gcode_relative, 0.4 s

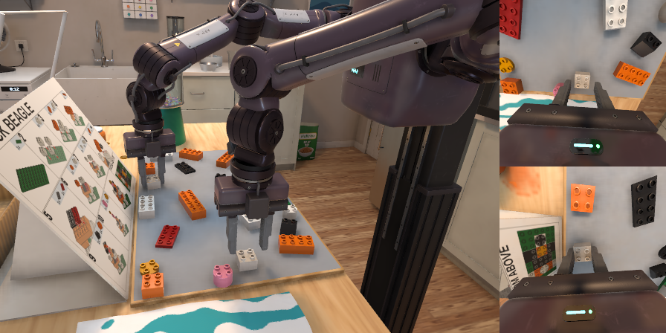R 626 -83 28, 0 0 -100, -98 -19 0, 31. L 473 244 54, 0 0 -100, -100 1 0, 44. Base. Camera 614 698 410, -26 -87 -41, -96 27 5

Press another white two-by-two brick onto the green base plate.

T1 G91 G1 X-3.5 Y0.5 Z4.2 A-0.1 B0.1 C0.0 S0.0
